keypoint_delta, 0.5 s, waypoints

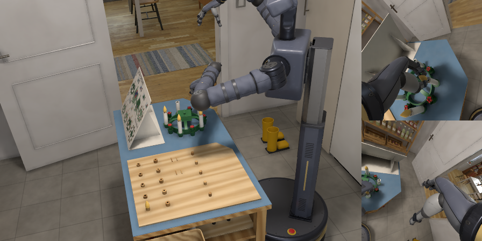R 104 680 2013, 0 100 0, -93 0 36, 96, tips 15 -12 123, 21 106 124, 4 106 125, -13 107 122, -28 104 102. L 21 1024 1828, 0 100 0, 88 0 -48, 11, tips 15 -34 124, 24 -60 125, 7 -60 125, -10 -43 56, -22 -42 51. Base. Camera 1161, -4 54 84, 100 8 0

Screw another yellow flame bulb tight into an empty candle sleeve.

R500500500 L498508502489501502507501492t501489497i499505498m500505498r500500500l500500500 B500500500
